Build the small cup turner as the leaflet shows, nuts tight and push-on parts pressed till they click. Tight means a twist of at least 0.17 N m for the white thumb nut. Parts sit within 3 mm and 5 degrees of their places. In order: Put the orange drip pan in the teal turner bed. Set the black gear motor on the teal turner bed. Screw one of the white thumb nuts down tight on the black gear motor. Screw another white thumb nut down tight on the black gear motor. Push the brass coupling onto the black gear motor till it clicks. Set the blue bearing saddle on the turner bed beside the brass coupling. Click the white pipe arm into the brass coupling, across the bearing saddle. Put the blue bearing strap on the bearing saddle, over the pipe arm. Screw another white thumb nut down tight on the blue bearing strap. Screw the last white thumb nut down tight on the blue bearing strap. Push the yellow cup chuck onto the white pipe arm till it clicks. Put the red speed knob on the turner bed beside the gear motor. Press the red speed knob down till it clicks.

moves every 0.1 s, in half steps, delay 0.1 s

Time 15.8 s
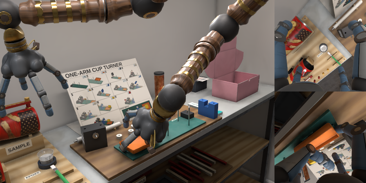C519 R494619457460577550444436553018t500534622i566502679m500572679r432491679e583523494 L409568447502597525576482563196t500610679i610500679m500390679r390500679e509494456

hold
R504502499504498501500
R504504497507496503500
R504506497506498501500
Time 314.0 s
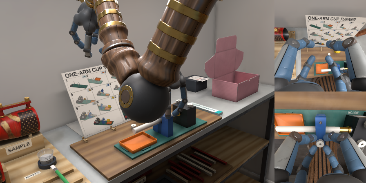C519 R524598473500600500600500495033t500473679i527500679m500526679r474500678e582465533 L456532480476582552516450585054t500537679i536500679m500464679r463500679e502546373

hold
R504498499500506500500t500501500i498500500m500498500r501500500
R504498499500510500500t500504500i495500500m500495500r504500500
R504498499500516500500t500504500
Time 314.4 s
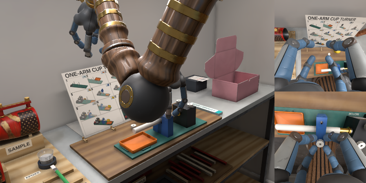C519 R524598473500600500600500492030t500475679i525500679m500524679r475500679e582466533 L456532480476582552516450585054t500537679i536500679m500464679r463500679e502546373

R502498500500524500500t500504500i495500500m500496500r504500500
R502498500500554500500t500501499i497500498m500497498r502500499e513520503
R504500499500584500500t500500501i499500500m500499500r501500500
R504500499500598500500t500502499i496500498m500496498r503500498
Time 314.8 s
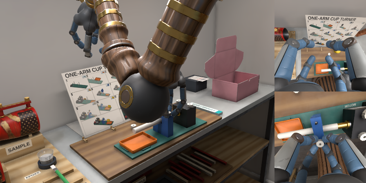C519 R524598473500600500589500454024t500478678i521499678m500521678r478500678e586470534 L456532480476582552516450585054t500537679i536500679m500464679r463500679e502546373

R502498500500602500500t500508496i488501494m500488494r512500494e531548504
R502498500502604500500t500513493i480501489m500481489r519500490
R502498500502604500500t500513493i480501488m499479488r520500489
R502498500500604500500e536552499
